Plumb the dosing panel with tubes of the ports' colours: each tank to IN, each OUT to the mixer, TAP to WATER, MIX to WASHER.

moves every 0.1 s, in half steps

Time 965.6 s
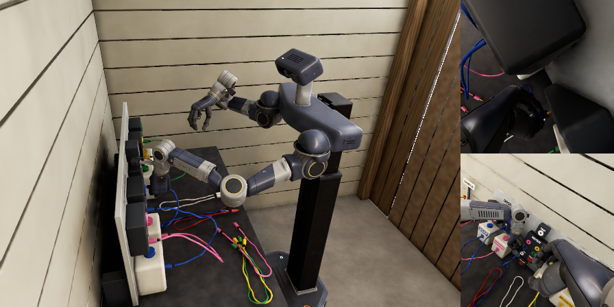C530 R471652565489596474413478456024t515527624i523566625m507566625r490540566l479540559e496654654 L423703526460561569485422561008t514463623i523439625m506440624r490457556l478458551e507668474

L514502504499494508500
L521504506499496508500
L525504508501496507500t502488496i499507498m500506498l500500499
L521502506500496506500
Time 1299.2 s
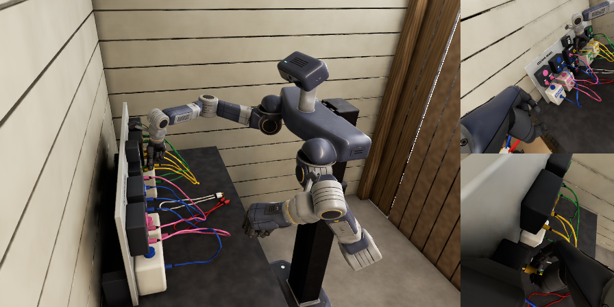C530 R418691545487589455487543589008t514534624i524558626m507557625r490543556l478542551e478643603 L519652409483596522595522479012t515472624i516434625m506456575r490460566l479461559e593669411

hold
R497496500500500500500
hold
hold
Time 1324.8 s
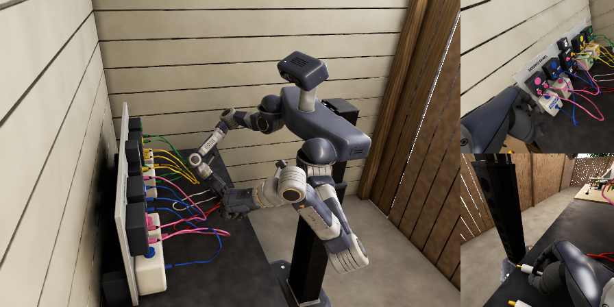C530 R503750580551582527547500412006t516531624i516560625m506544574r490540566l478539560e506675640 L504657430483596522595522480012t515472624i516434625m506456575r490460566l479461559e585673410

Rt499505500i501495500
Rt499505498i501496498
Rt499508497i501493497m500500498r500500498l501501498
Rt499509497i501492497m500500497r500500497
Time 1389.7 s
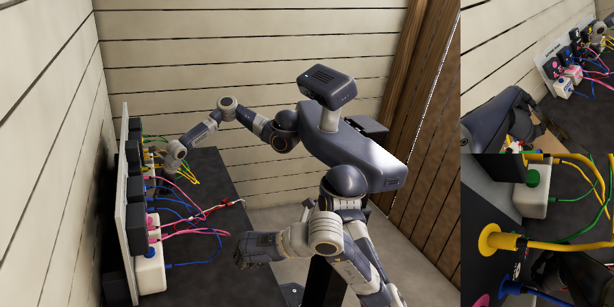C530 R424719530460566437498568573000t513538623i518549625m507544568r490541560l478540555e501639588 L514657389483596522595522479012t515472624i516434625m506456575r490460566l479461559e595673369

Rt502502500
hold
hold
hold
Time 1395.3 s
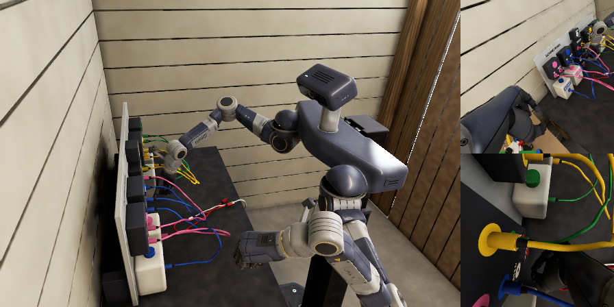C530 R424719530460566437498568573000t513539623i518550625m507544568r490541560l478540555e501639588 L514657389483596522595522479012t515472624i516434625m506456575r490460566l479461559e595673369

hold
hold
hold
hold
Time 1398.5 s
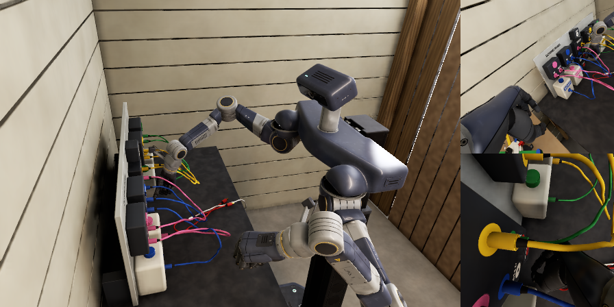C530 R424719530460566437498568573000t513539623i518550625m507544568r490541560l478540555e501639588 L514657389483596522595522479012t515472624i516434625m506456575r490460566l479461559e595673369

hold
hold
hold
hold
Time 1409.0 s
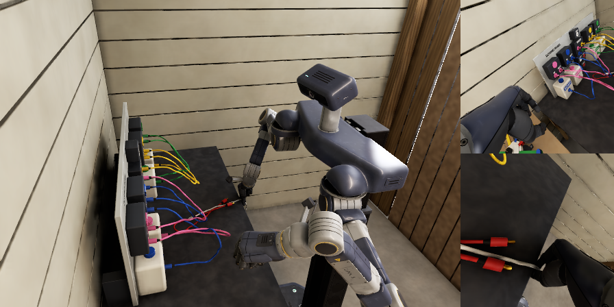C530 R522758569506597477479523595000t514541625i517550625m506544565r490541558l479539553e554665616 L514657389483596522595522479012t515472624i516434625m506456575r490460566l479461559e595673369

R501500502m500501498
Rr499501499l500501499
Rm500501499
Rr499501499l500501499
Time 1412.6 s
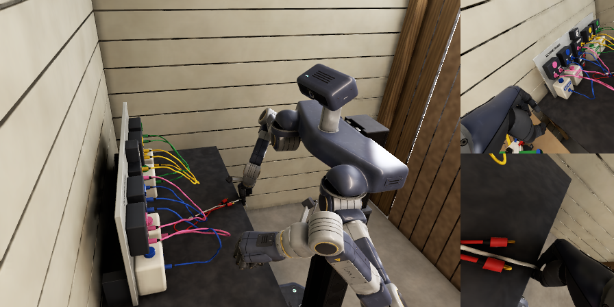C530 R522758569506597477479523595000t514541625i517550625m506545563r490543556l478541551e554665616 L514657389483596522595522479012t515472624i516434625m506456575r490460566l479461559e595673369

hold
hold
R504498502
R505494503500502500500
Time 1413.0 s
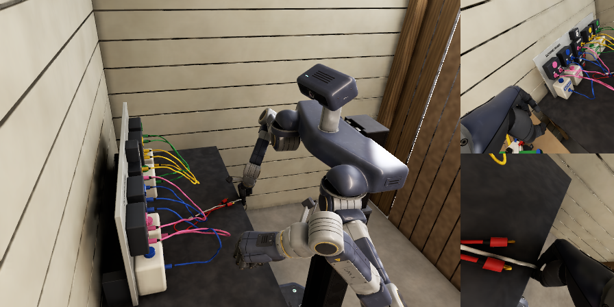C530 R522758569506597477479523595000t514541625i517550625m506545563r490543556l478541551e554665616 L514657389483596522595522479012t515472624i516434625m506456575r490460566l479461559e595673369

R508488503499504498500
R511484504499504496500
R511480507499504496500
R510476505500506497500
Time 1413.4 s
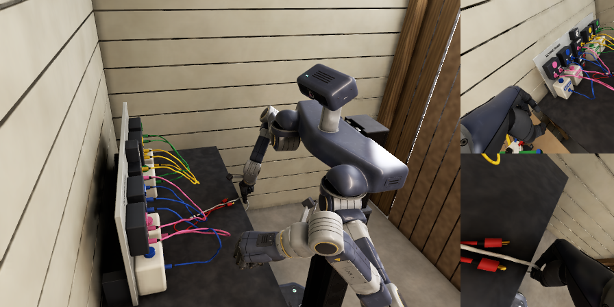C530 R524754570507597477482524595000t514541625i517550625m506545563r490543556l478541551e556662617 L514657389483596522595522479012t515472624i516434625m506456575r490460566l479461559e595673369

R508470506502506496500
R507466508500506494500
R502464509500506494500
R499460508500506494500
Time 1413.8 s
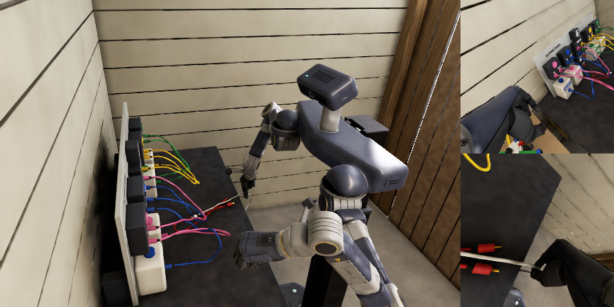C530 R525747572510597477488524596000t514541625i517550625m506545563r490543556l478541551e557657617 L513657389483596522595522479012t515472624i516434625m506456575r490460566l479461559e595673369

R498456507500506494500
R494454508502506496500e498462501 Le500498500
R491450511502506496500
R488448510500506494500
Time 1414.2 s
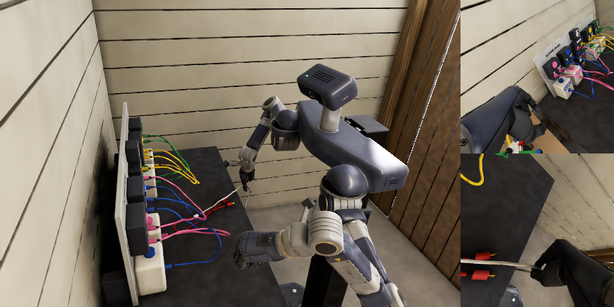C530 R524737573512597478493523597000t514541625i517550625m506545563r490543556l478541551e557649618 L513657389483596522595522479012t515472624i516434625m506456575r490460566l479461559e595673369

R485446510500504494500
R482442510502504496500
R478442511e502460496
R474442512e502456493
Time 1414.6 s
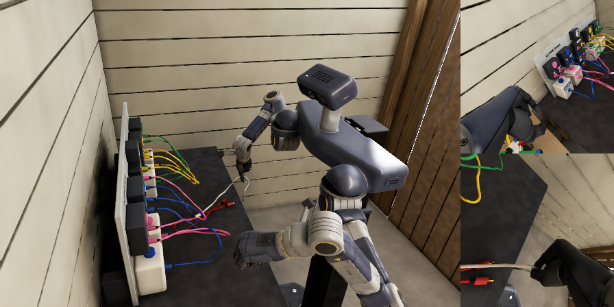C530 R519725575515596478497523597000t514541625i517550625m506545563r490543556l478541551e558641617 L514657389483596522595522479012t515472624i516434625m506456575r490460566l479461559e595673369

R469444513500498500500
R466446513501496502500
R462448511500496503500
R461450510501496504500e497496500
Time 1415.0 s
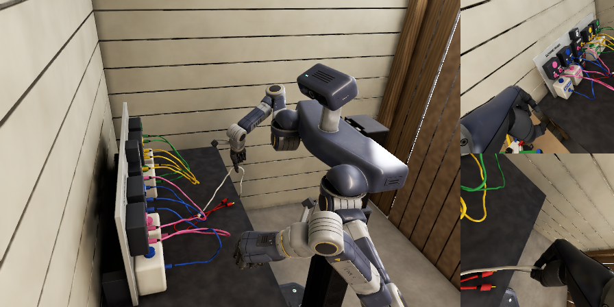C530 R513714578515597479495522597000t514541625i517550625m506545563r490543556l478541551e558634615 L514657389483596522595522479012t515472624i516434625m506456575r490460566l479461559e595673369

R459452511501494504500e493512501
R458454512501494504500e489504499
R457454511501494504500e487500500
R455454509501494507500e486500499
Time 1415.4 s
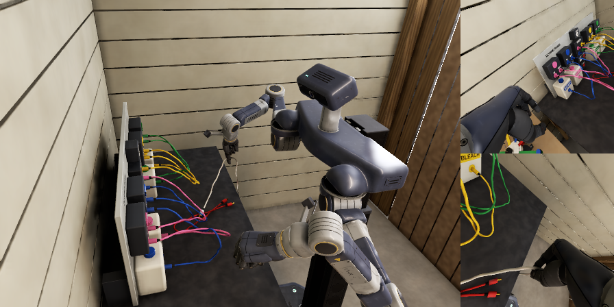C530 R502702580512597480489521597000t514541625i517550625m506545563r490543556l478541551e556635616 L514657389483596522595522479012t515472624i516434625m506456575r490460566l479461559e595673369

R458456510501494507500e484506500
R461460510502494506500
R470472508502496506500
R483482504501498504500
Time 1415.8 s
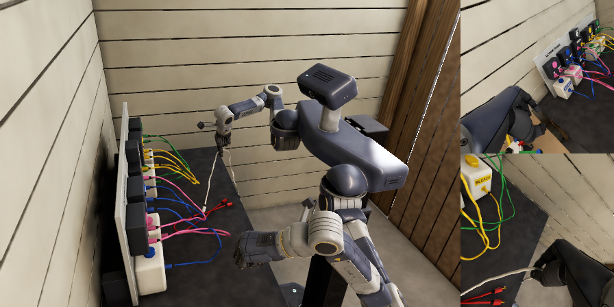C530 R493694582509598482485519597000t514541625i517550625m506545563r490543556l478541551e553634615 L513657389483596522595522479012t515472624i516434625m506456575r490460566l479461559e595673369

R493490504
hold
hold
R503500500
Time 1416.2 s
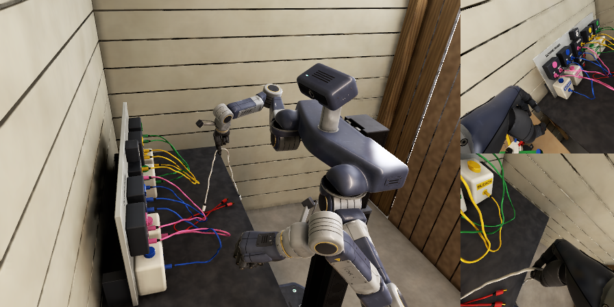C530 R492693583508598482484519597000t514541625i517550625m506545563r490543556l478541551e552634615 L514657389483596522595522479012t515472624i516434625m506456575r490460566l479461559e595673369

hold
R503496500 L503496500
R503486500e500486500 L503486500e499488498
R503472500e500472500 L503472500e499472498
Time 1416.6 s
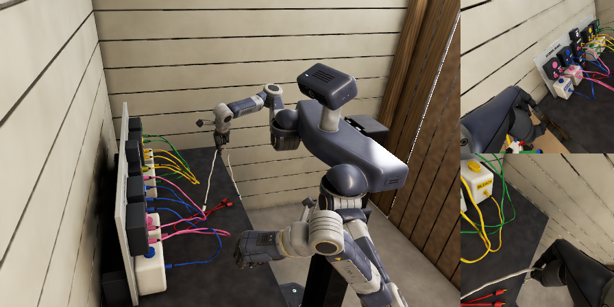C530 R492692582508598482484519597000t514541625i517550625m506545563r490543556l478541551e552633615 L514656389483596522595522479012t515472624i516434625m506456575r490460566l479461559e595672369

R503458500e500462500 L503458500e497460500
R503448500e500456500 L503448500e496452498
R501450502e500456500 L501450502e496452498
R501458502e500460500 L501458502e499458498
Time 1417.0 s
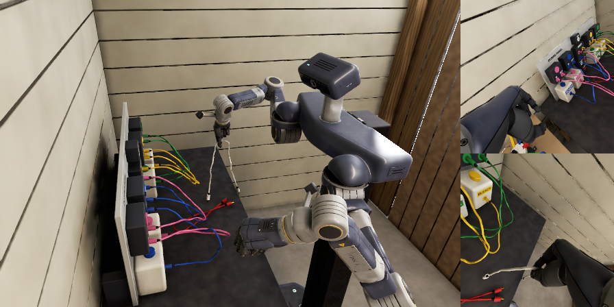C530 R492681583508598482484519597000t514541625i517550625m506545563r490543556l478541551e553624615 L514645389483596522595522479012t515472624i516434625m506456575r490460566l479461559e594662369

R502464499e500464500 L501464502e500464500
R502466499e500466500 L503466500e500468500
R503466500e500468500 L503468500e500468500
R501466502e500468500 L503468500e500468500
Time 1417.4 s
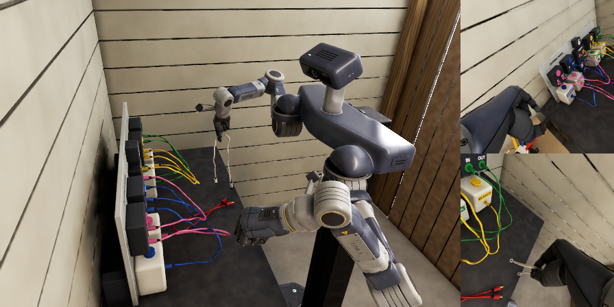C530 R492674582508598482484519597000t514541625i517550625m506545563r490543556l478541551e553616615 L513638389483596522595522479012t515472624i516434625m506456575r490460566l479461559e594655368

R501468502e498470501 L503468500e498470501
R503466500e498466501 L503464500e498466501
R503464500e500462500 L503462500e500462500
R503466500e500464500 L503466500e500466500
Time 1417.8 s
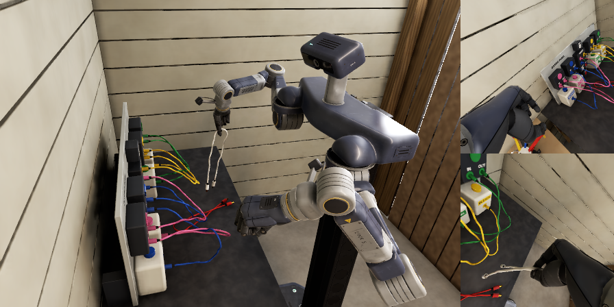C530 R492666582508598482484519597000t514541625i517550625m506545563r490543556l478541551e553609615 L514630389483596522595522479012t515472624i516434625m506456575r490460566l479461559e594647369

R503468500e498468501 L503470500e501470502
R503478500e498472501 L501478502e504476505
hold
R501498502
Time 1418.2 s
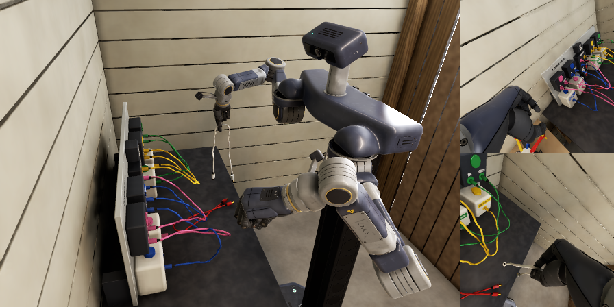C530 R492661582508598482484519597000t514541625i517550625m506545563r490543556l478541551e552603615 L513625389483596522595522479012t515472624i516434625m506456575r490460566l479461559e595642369

hold
hold
hold
hold
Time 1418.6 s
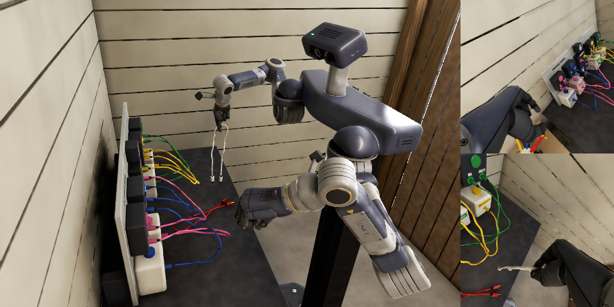C530 R492662582508598482484519597000t514541625i517550625m506545563r490543556l478541551e552603615 L513626389483596522595522479012t515472624i516434625m506456575r490460566l479461559e595642369

hold
hold
hold
hold
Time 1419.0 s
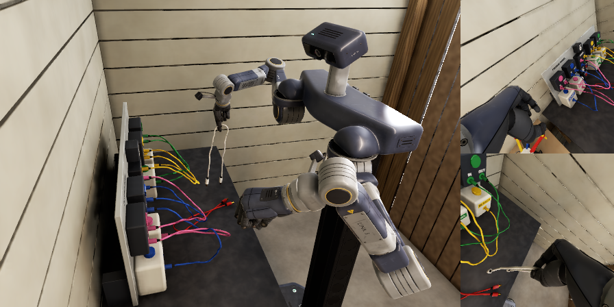C530 R492662582508598482484519597000t514541625i517550625m506545563r490543556l478541551e552603615 L513626389483596522595522479012t515472624i516434625m506456575r490460566l479461559e595642369

hold
hold
hold
hold
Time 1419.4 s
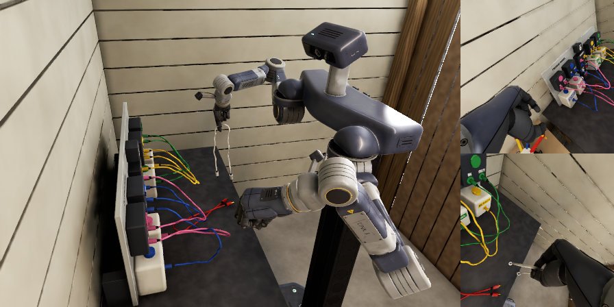C530 R492662582508598482484519597000t514541625i517550625m506545563r490543556l478541551e552603615 L513626389483596522595522479012t515472624i516434625m506456575r490460566l479461559e595642369

hold
hold
hold
hold
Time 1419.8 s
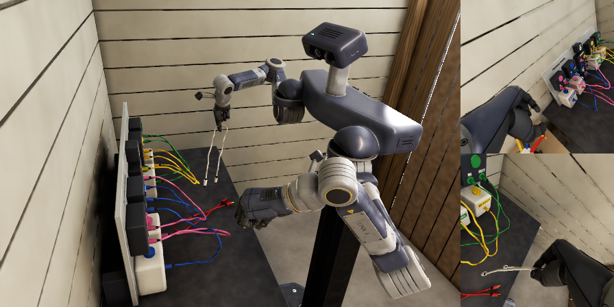C530 R492662582508598482484519597000t514541625i517550625m506545563r490543556l478541551e552603615 L513626389483596522595522479012t515472624i516434625m506456575r490460566l479461559e595642369

hold
hold
hold
hold
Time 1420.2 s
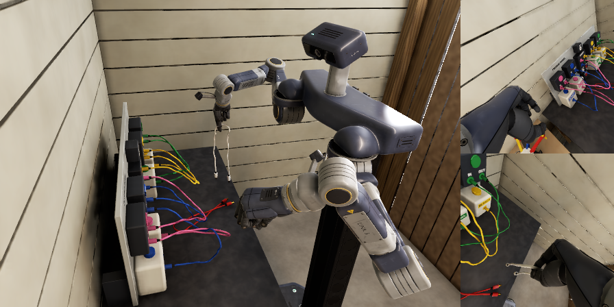C530 R492661582508598482484519597000t514541625i517550625m506545563r490543556l478541551e552603615 L513626389483596522595522479012t515472624i516434625m506456575r490460566l479461559e595642369

hold
hold
hold
hold
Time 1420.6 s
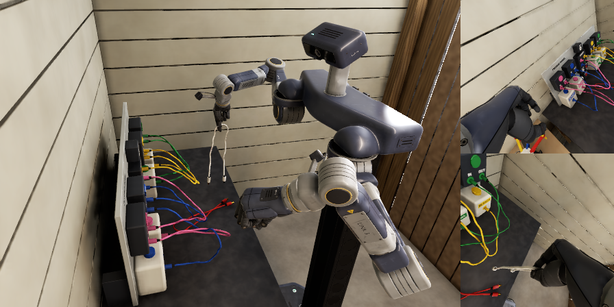C530 R492661582508598482484519597000t514541625i517550625m506545563r490543556l478541551e552603615 L513626389483596522595522479012t515472624i516434625m506456575r490460566l479461559e595642369

hold
hold
hold
hold
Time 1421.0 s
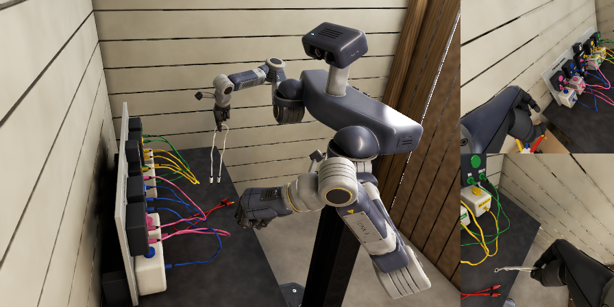C530 R492661582508598482484519597000t514541625i517550625m506545563r490543556l478541551e552603615 L513626389483596522595522479012t515472624i516434625m506456575r490460566l479461559e595642369

hold
hold
hold
hold
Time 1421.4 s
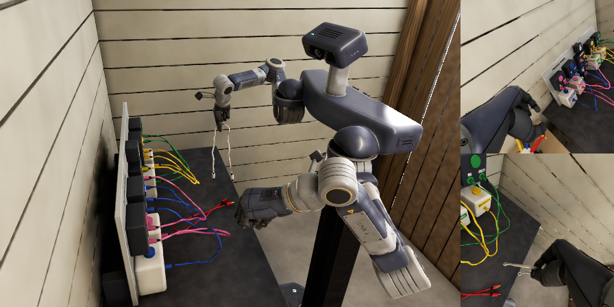C530 R492661582508598482484519597000t514541625i517550625m506545563r490543556l478541551e552603615 L513626389483596522595522479012t515472624i516434625m506456575r490460566l479461559e595642369

hold
hold
hold
hold
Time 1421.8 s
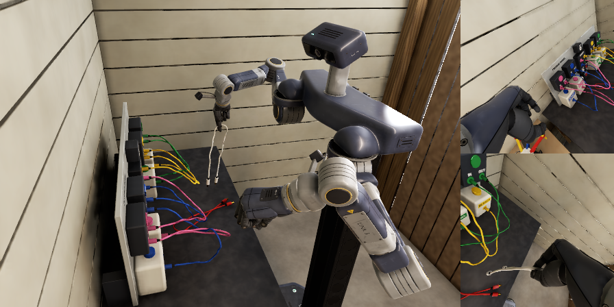C530 R492661582508598482484519597000t514541625i517550625m506545563r490543556l478541551e552603615 L513626389483596522595522479012t515472624i516434625m506456575r490460566l479461559e595642369

hold
hold
hold
hold
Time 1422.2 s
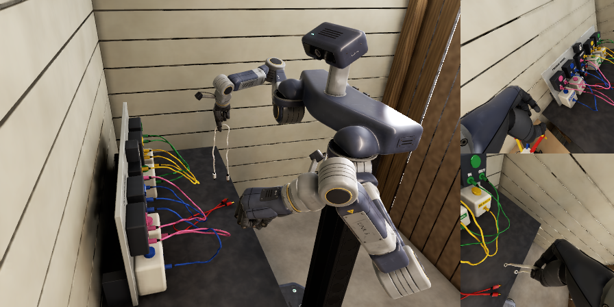C530 R492661582508598482484519597000t514541625i517550625m506545563r490543556l478541551e552603615 L513626389483596522595522479012t515472624i516434625m506456575r490460566l479461559e595642369

hold
hold
hold
hold
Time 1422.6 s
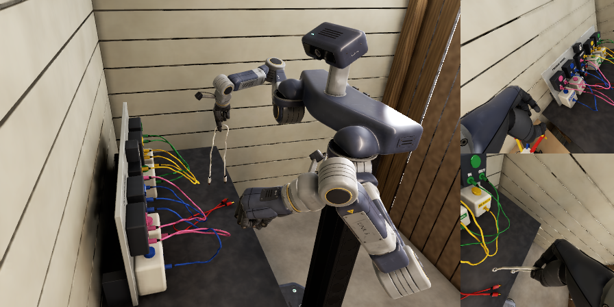C530 R492661582508598482484519597000t514541625i517550625m506545563r490543556l478541551e552603615 L513626389483596522595522479012t515472624i516434625m506456575r490460566l479461559e595642369

hold
hold
hold
hold
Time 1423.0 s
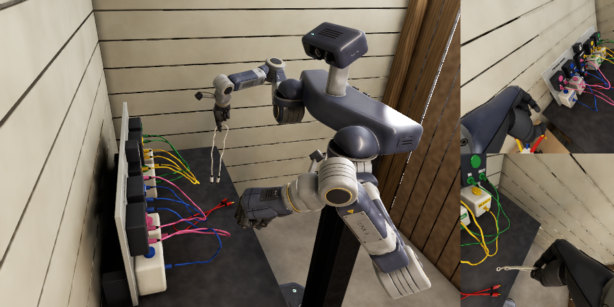C530 R492661582508598482484519597000t514541625i517550625m506545563r490543556l478541551e552603615 L513626389483596522595522479012t515472624i516434625m506456575r490460566l479461559e595642369

hold
hold
hold
hold
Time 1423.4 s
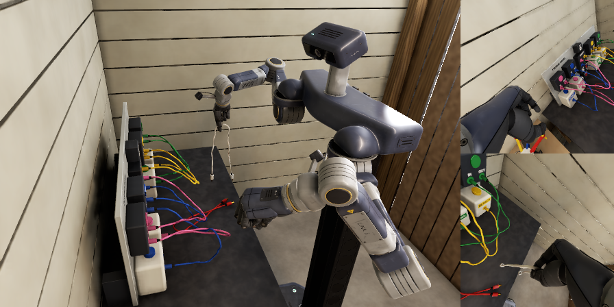C530 R492661582508598482484519597000t514541625i517550625m506545563r490543556l478541551e552603615 L513626389483596522595522479012t515472624i516434625m506456575r490460566l479461559e595642369

hold
hold
hold
hold
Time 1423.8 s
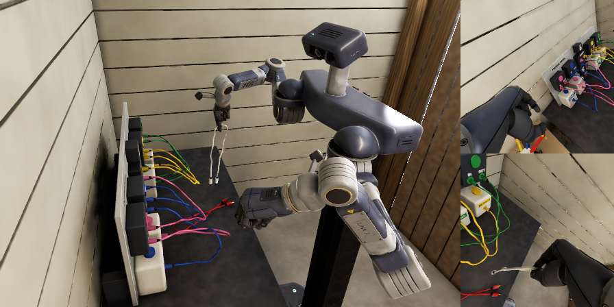C530 R492661582508598482484519597000t514541625i517550625m506545563r490543556l478541551e552603615 L513626389483596522595522479012t515472624i516434625m506456575r490460566l479461559e595642369

hold
hold
hold
hold
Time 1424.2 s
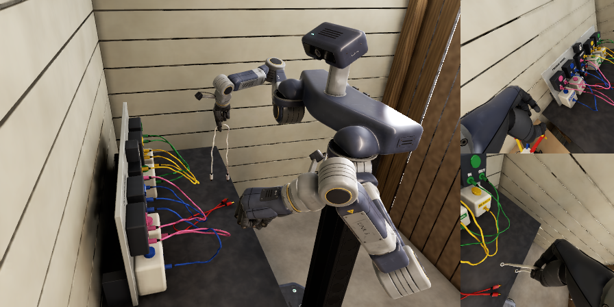C530 R492661582508598482484519597000t514541625i517550625m506545563r490543556l478541551e552603615 L513626389483596522595522479012t515472624i516434625m506456575r490460566l479461559e595642369

hold
hold
hold
hold
